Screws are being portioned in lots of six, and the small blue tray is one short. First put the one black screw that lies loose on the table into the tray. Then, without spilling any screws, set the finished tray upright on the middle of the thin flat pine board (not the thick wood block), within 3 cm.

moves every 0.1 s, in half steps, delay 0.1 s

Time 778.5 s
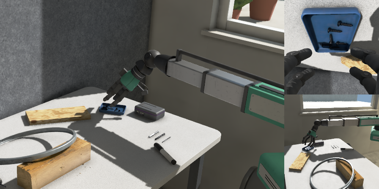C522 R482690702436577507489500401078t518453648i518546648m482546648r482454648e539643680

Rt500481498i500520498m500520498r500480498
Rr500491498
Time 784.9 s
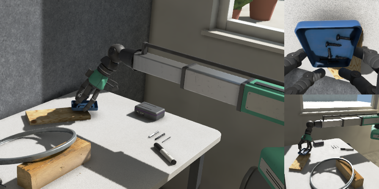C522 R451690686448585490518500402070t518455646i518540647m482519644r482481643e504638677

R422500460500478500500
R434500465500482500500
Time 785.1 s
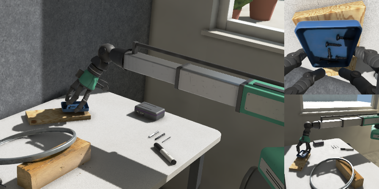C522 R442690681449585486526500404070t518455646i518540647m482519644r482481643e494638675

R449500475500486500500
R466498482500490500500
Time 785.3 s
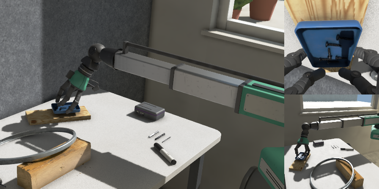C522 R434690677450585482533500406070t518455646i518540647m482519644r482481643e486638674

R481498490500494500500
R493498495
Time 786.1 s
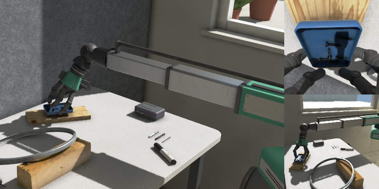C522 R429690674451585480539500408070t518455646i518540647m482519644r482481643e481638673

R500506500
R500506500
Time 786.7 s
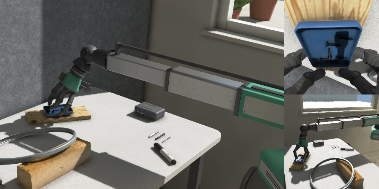C522 R429692674451585480538500408070t518455646i518540647m482519644r482481643e481640673

R500508500
R500508500
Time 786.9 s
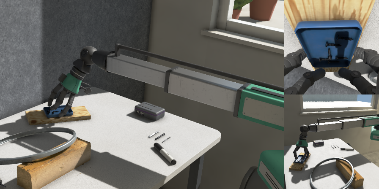C522 R429693674451585480538500408070t518455646i518540647m482519644r482481643e481641673

R500500500e500498500
hold
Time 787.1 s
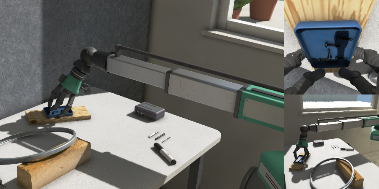C522 R429693674451584479538500408070t518454646i518540646m482519644r482481643e481642673

hold
hold
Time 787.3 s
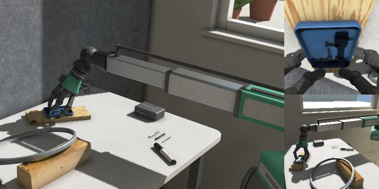C522 R429693674451585479538500408070t518454646i518540646m482519644r482481643e481641673

hold
Rt500511500i500484498
Rt500504500i500494500
Rt500499500i500501500m500501500r500499500
R500498500t500498500i500502500m500502500r500498500
R500498500499500503500t500497500i500503500m500504500r500496500
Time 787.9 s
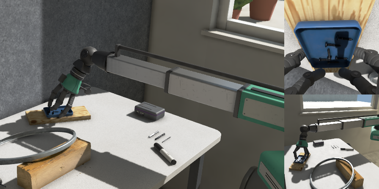C522 R429693674451585480538500408073t518453646i518541646m482519644r482481643e481641673

Rt500496500i500504500m500505500r500495500
R500500500500500500500t500490500i500511500m500523502r500477502
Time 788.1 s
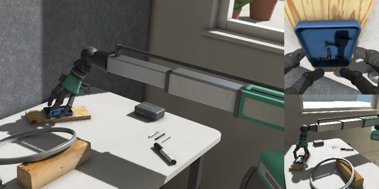C522 R429693674450584479538500408076t518451646i518543646m482521644r482479643e481641673

Rt500489500i500512500m500530503r500470503
Rt500494500i500508500m500526502r500474502
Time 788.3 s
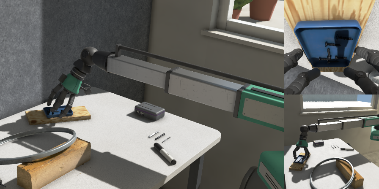C522 R429693674450584479539500408089t518445646i518549647m482534645r482467645e481641673

Rt500501500
Rt500505500m500506500r500494500
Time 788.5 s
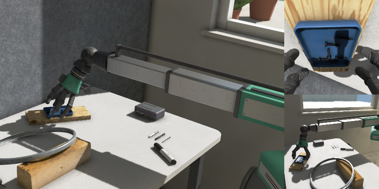C522 R429693674450584479539500408097t518441646i518554647m482550647r482450647e481641673

hold
R500494500e498494501
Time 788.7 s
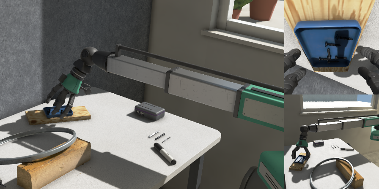C522 R429693674450584479539500408094t518444646i518554647m482553647r482447647e481641673

R500480500r500499500e498480501
R500464500e500466500
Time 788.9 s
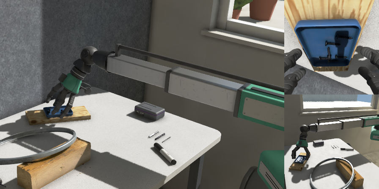C522 R429692674450584479539500408093t518445646i518554647m482554647r482446647e481641673

R500452500e504458503
R500444500e506456503
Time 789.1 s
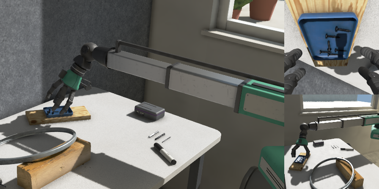C522 R429687674450584479539500408093t518446646i518554647m482554647r482446647e481637673

R501446502e505456502
R500446500e504458503
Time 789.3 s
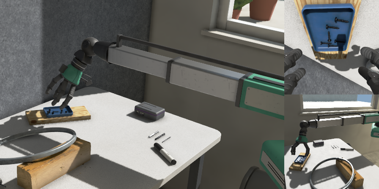C522 R429682674449583479539500408093t518446646i518554647m482554647r482446647e482632673

R500450500e500458500
R500450500e500458500
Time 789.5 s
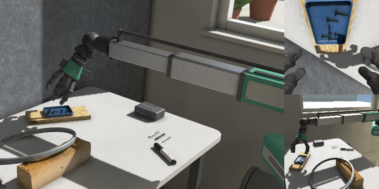C522 R429677674449583479539500408093t518446646i518554647m482554647r482446647e482627673

R500454500e497458499
R500462500e495458498
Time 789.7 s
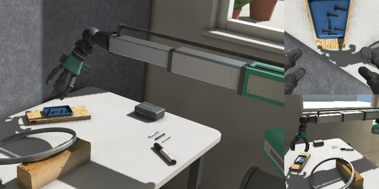C522 R429672674449583479539500408093t518446646i518554647m482554647r482446647e482622673

R500478500e495474498
hold
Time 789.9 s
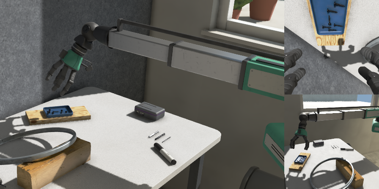C522 R429668674450584479539500408093t518446646i518554647m482554647r482446647e481617673

hold
hold
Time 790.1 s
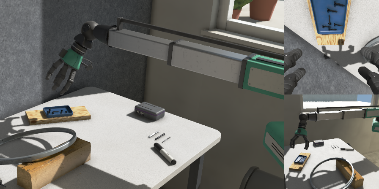C522 R429668674450584479538500408093t518446646i518554647m482554647r482446647e481616673

hold
hold
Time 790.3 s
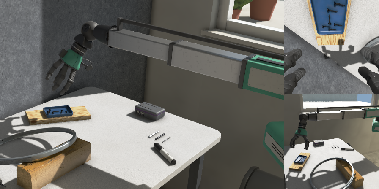C522 R429668674450584479538500408093t518446646i518554647m482554647r482446647e481616673

hold
hold
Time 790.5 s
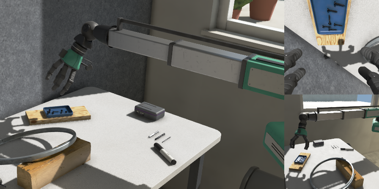C522 R429668674450584479538500408093t518446646i518554647m482554647r482446647e481616673

hold
hold
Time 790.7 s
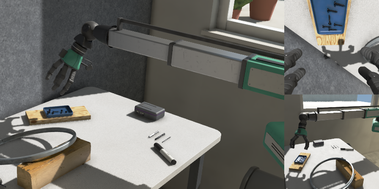C522 R429668674450584479538500408093t518446646i518554647m482554647r482446647e481616673

hold
hold
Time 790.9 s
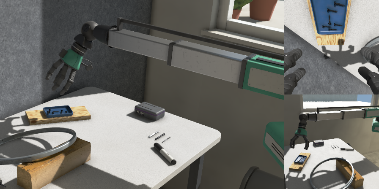C522 R429668674450584479538500408093t518446646i518554647m482554647r482446647e481616673

done
